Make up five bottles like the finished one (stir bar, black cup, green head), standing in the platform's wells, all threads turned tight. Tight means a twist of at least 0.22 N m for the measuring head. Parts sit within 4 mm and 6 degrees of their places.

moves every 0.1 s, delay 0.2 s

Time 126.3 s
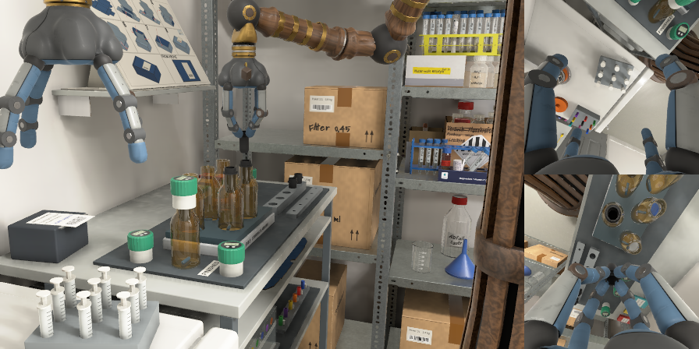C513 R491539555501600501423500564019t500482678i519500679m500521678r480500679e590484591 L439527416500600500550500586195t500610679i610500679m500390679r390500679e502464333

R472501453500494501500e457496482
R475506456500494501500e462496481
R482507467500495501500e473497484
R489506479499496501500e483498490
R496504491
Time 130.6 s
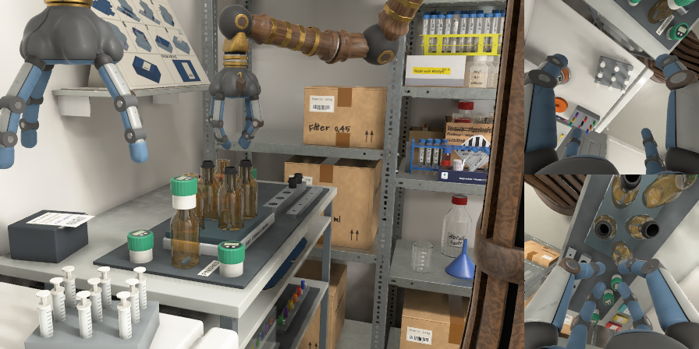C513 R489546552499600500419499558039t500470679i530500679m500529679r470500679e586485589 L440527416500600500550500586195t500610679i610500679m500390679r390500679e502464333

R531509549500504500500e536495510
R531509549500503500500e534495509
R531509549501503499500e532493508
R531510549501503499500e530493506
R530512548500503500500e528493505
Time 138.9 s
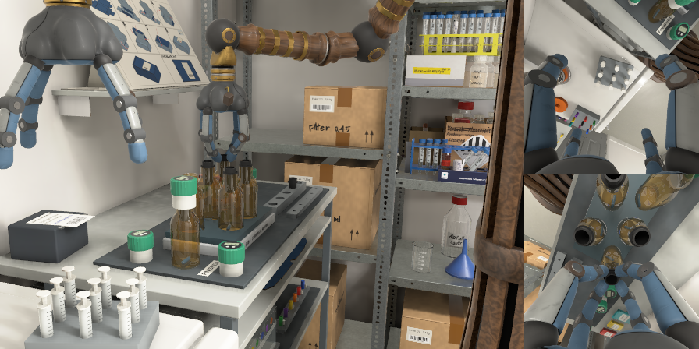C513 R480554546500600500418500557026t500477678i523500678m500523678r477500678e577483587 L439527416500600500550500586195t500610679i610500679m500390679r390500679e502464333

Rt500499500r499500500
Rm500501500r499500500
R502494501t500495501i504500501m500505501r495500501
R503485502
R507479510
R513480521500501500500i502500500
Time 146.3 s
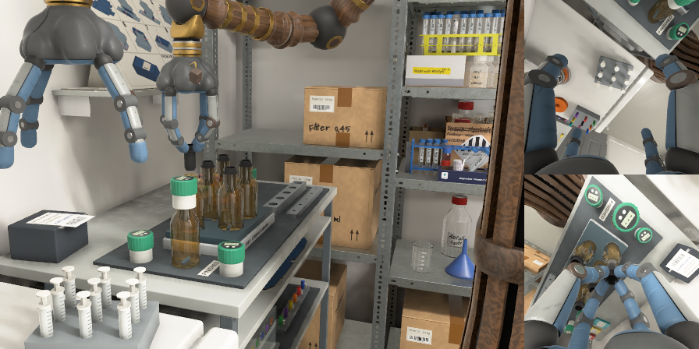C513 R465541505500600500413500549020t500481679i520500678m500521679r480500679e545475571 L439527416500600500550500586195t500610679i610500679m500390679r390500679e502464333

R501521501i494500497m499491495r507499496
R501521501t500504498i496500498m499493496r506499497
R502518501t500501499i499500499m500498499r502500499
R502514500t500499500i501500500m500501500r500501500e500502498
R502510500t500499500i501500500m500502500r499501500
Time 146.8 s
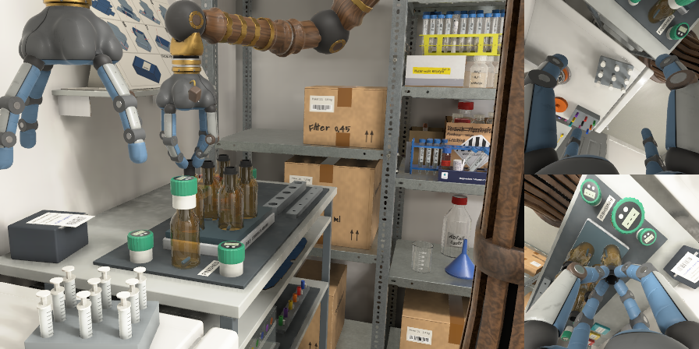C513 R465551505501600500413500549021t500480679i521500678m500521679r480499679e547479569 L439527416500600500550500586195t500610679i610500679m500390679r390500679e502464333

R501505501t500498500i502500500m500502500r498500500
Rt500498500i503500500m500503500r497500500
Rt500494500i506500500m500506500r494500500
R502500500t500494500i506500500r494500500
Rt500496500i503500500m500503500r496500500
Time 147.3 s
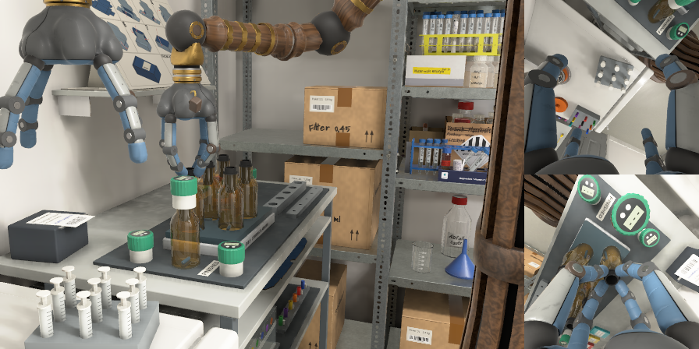C513 R465554505500600500413500549028t500477679i524500678m500524679r476499679e547479569 L439527416500600500550500586195t500610679i610500679m500390679r390500679e502464333

Rt500499500r499500500
hold
R502499501m500499500
hold
hold
R501499501
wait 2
R501488500500496500500t500494500i506500500m500506500r494501500
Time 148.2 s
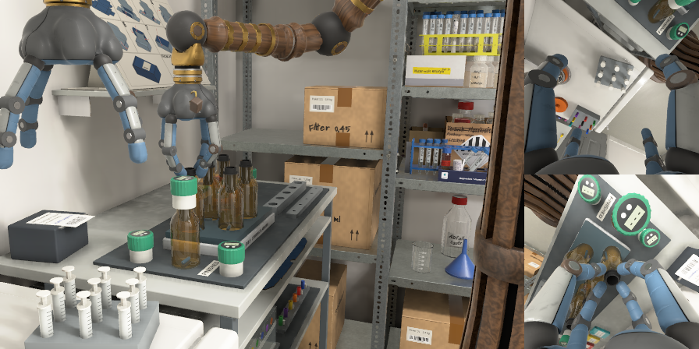C513 R465554505500600500413500549034t500473679i527500678m500527679r473499679e548479569 L439527416500600500550500586195t500610679i610500679m500390679r390500679e502464333

R499478500500489500500t500489500i511500500m500512500r488501500
R494477499500472500500t500488500i513500500m500513500r487500500e482477508
R488482497500457500500i509500501e474469507
R480489496500452500500e470467501
R474495495500452500500e469470494
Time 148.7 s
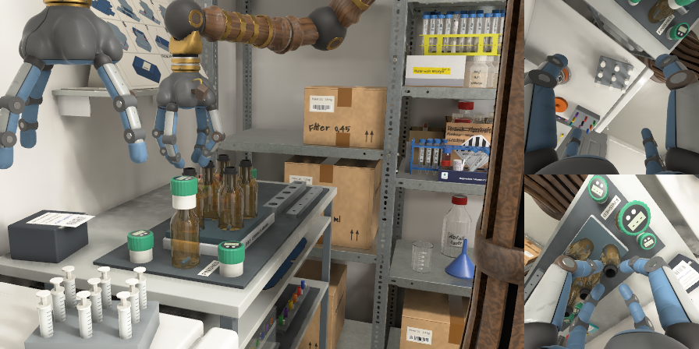C513 R463546504500600501402500520056t500461679i538500678m500537678r462500679e541471572 L439527416500600500550500586195t500610679i610500679m500390679r390500679e502464333

R473498493499454500500e470474489
R475501492499455500500e473478485
R477504491500455500500e474476483
R480509489500455501500e476479480
R482515488499456501500e480487476
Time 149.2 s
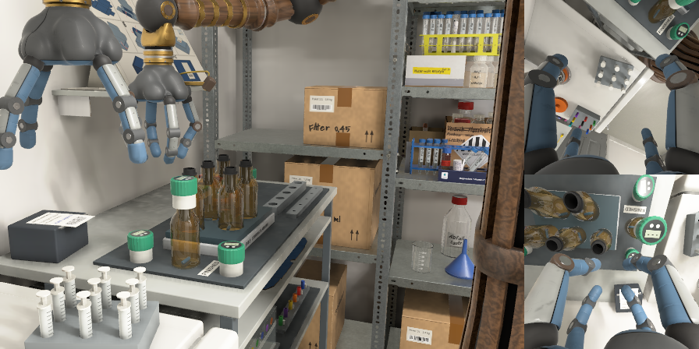C513 R448545500501600500423500437061t500460679i540500679m500540679r459500679e526456566 L439527416500600500550500586195t500610679i610500679m500390679r390500679e502464333

R487524484499456501500e483496471
R491532481500457501500
R498539479500462501500
R504544478500470501500
R508539482500479501500
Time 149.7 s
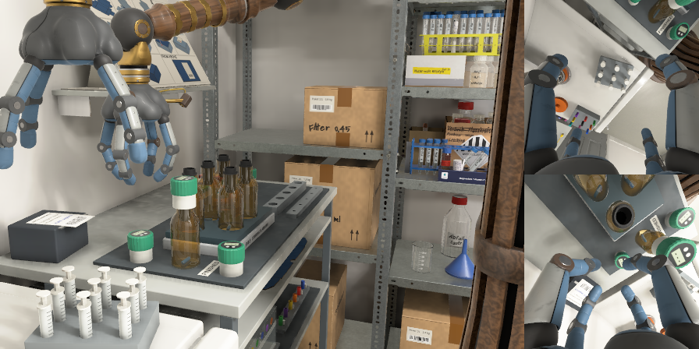C513 R440556493501600500487500401061t500460679i540500679m500540679r459500679e518453555 L439527416500600500550500586195t500610679i610500679m500390679r390500679e502464333

R508528488500487501500
R506516494500493501500
R504506498500497501500
R503501499
Re498498496
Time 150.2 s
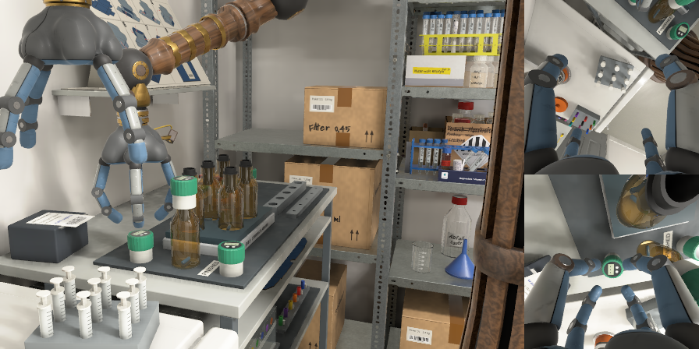C513 R442574484500600500524500403061t500460679i540500679m500540679r459500679e518460542 L439527416500600500550500586195t500610679i610500679m500390679r390500679e502464333

hold
hold
R502509500
R502519500t500503500i497500500m500498500r502500500
R503522500t500509500i491500500m500492500r508500500
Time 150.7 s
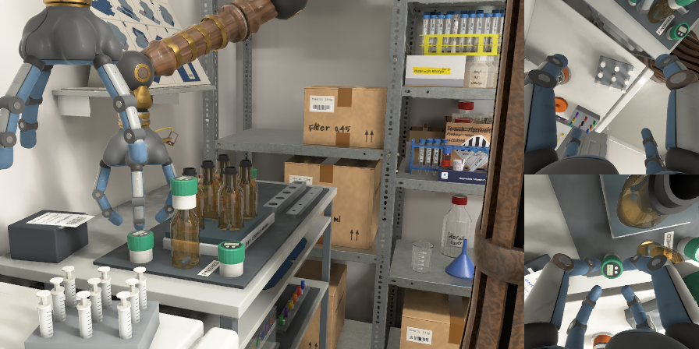C513 R442574484500600500524500403061t500460679i540500679m500540679r459500679e518460541 L439527416500600500550500586195t500610679i610500679m500390679r390500679e502464333

R502519501t500512500i487500500m500489500r512500500
R502511501t500512500i487500500m500488500r512500500
R502503500t500503498i495500497m500496498r504500498
Rt500509494i485500491m500485492r514500492
Rt500517489i474500484m499475485r524500485
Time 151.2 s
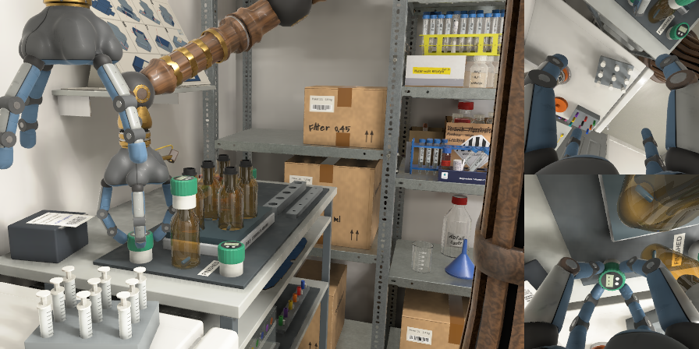C513 R442583484500600500524500403046t500468681i533500681m500534680r467500680e519464536 L439527416500600500550500586195t500610679i610500679m500390679r390500679e502464333

Rt500519490i472500485m500473485r527501486
Rr526501487
R502496501500499500500i474500486
R502487502500496500500
R502475504500491501500e495487516
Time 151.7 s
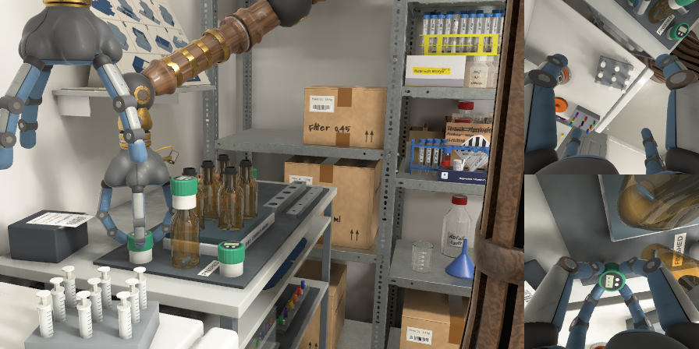C513 R442584484500600500524500403044t500469678i531500678m500533678r468499678e519464536 L439527416500600500550500586195t500610679i610500679m500390679r390500679e502464333

R503460507499481500500e493479526
R503448509499472500500e493474531
R504442511500467500500e493470531
R507442512500464499500e494468530
R514443513500459499500e497467532
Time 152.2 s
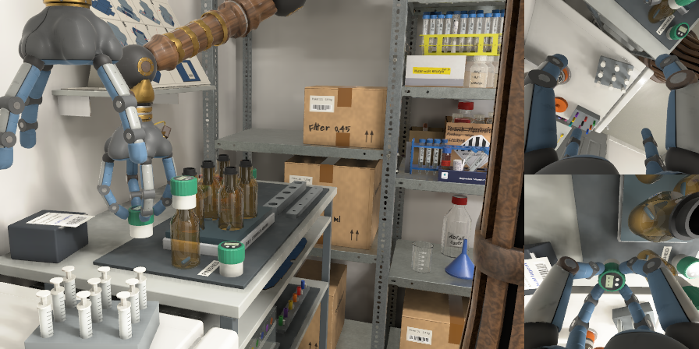C513 R443565487499600500555500417044t500469678i531500678m500533678r468499678e517452552 L439527416500600500550500586195t500610679i610500679m500390679r390500679e502464333

R523447515500454499500e501467535
R532455517500450499500e505467537
R537465519500448499500e509472536
R535480520500448499500e510479529
R529494520500449498500e509486521
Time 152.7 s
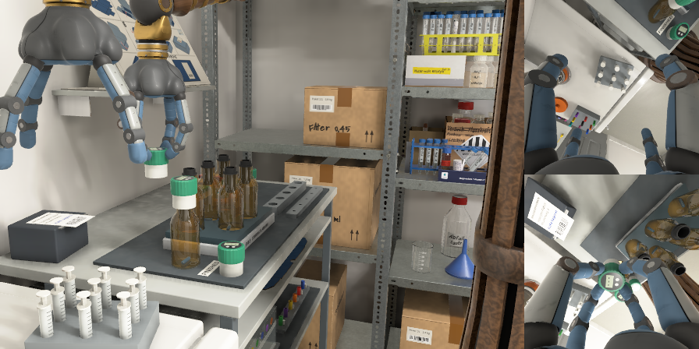C513 R454538495499600500599501486044t500469678i531500678m500533678r468499678e520435574 L439527416500600500550500586195t500610679i610500679m500390679r390500679e502464333

R521504518500456498500e507491514
R514508515500466499500e505495509
R508505509500480500500
R504502504500493500500
R502500501500499499500
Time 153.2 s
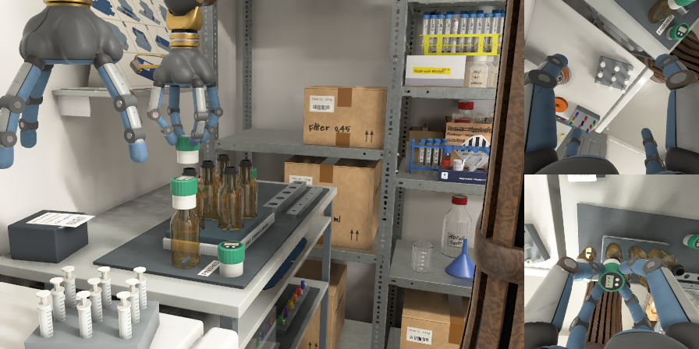C513 R465537504500600500582500558044t500469678i531500678m500533678r468499678e524430582 L439527416500600500550500586195t500610679i610500679m500390679r390500679e502463333

hold
R501498500500500500500
Ri474499486m502474486r525502487
R502499501
hold
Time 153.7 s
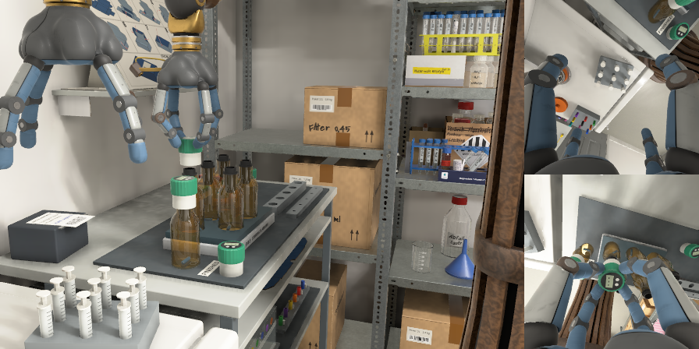C513 R465538505501600500577499563044t500469678i531500678m500533678r468499678e524430583 L439527416500600500550500586195t500610679i610500679m500390679r390500679e502463333

hold
hold
R501507500
R501516500
R502519500
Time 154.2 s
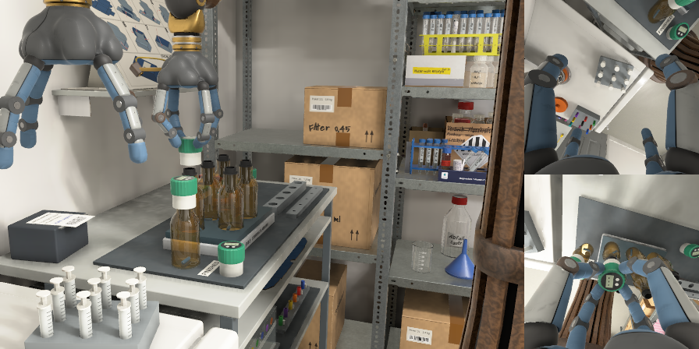C513 R465539505501600500578499563044t500469678i532500678m500533678r468500678e524430582 L439527416500600500550500586195t500610679i610500679m500390679r390500679e502463333

R502516501500503501500
R502510501500520501500
R502504500500539500500e503512498
R502504501500548500500
R502504500500550500500
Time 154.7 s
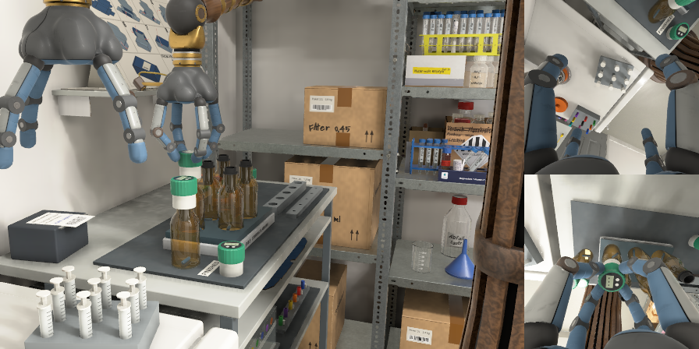C513 R465546505500600500593500538044t500469678i532500678m501533678r468500678e525437581 L439527416500600500550500586195t500610679i610500679m500390679r390500679e502464333

R502504500500550500500
R502504500500549500500e507519497
R502504500500549500500e507518497
R502504500500550500500e508520497
R502504500500550500500e509521496
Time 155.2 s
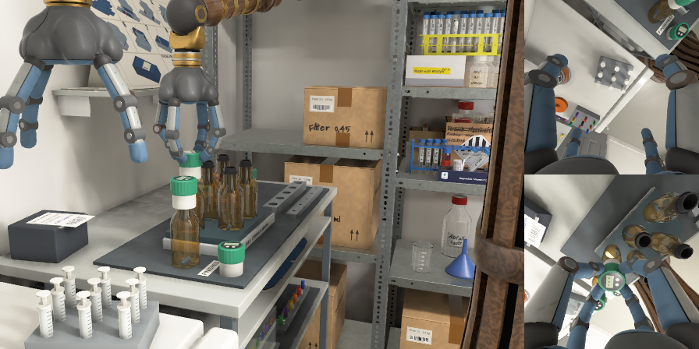C513 R465546505500600500586500448044t500469678i532500678m501533677r468500677e530446581 L439527416500600500550500586195t500610679i610500679m500390679r390500679e502464333

R502504500500549500500e509521495
R502504500500549500500e510522494
R502504500500550500500i474500486m500473486r525500487e511524494
R502504500500552500500e511524493
R502504500500552500500e512524492
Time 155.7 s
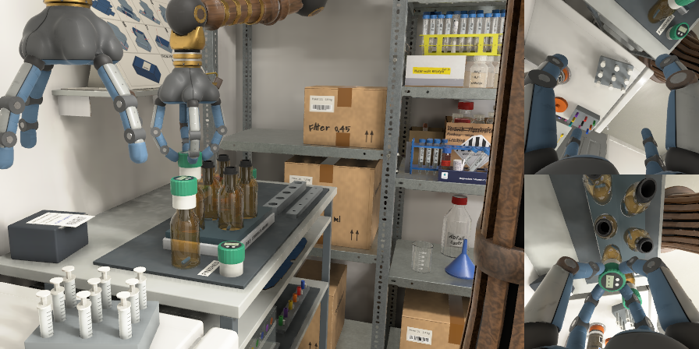C513 R465546505500600500509500400044t500469678i532500678m501533677r468500677e535457580 L439527416500600500550500586195t500610679i610500679m500390679r390500679e502464333

R502504500500552501500e512524490
R501504500500552501500e512524489
R501504500500552500500e512525487
R501504500500552500500e512525486
R501504500500553501500e513525485
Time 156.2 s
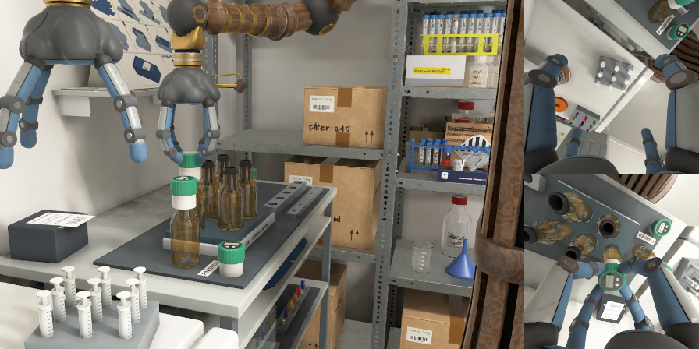C513 R465546505500600500422500437044t500469678i532500678m501533677r468500677e542469575 L439527416500600500550500586195t500610679i610500679m500390679r390500679e502464333

R502504500500554501500e514525483
R502504500500555500500e513524481
R501504501500555500500e512523480
R501504501500554501500t500516492i476501488m500476488r522500489e512523479
R501504500501554501500t500507497i489500496m500489496r510500496e512522478
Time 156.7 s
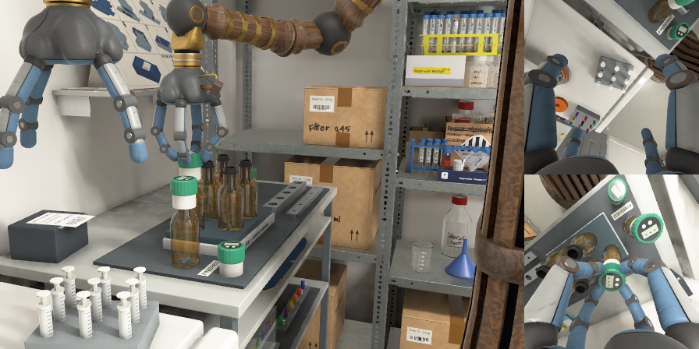C513 R465546505501600500403501523044t500469678i532500678m500532677r468500677e548479569 L439527416500600500550500586195t500610679i610500679m500390679r390500679e502464333

R502504500501555500500t500499500i500500501m500500501r500500501e511520476
R502503501501555500500t500499500i501500500m500501500r499500500e510518477
R502502501501554501500t500499500i502500500m500502500r499500500
R501500501500538501500t500499499i502500499m500502499r499500499
R502497501t500498500i502500500m500503500r498500500
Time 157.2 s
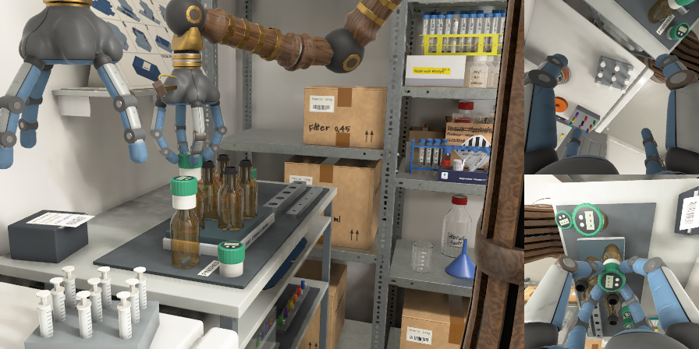C513 R465547505501600500478500598048t500466678i534499678m500534678r466500678e555492555 L439527416500600500550500586195t500610679i610500679m500390679r390500679e502464333

R502496501501487500500t500498500i502500500e494492507
R502496500501462500500m500501500r499500500e489484518
R501496501500449500500t500498500e487481522
R501497501499446500500i502500500r499500500e487481522
R501497500499446500500t500498501m500501501r498500501
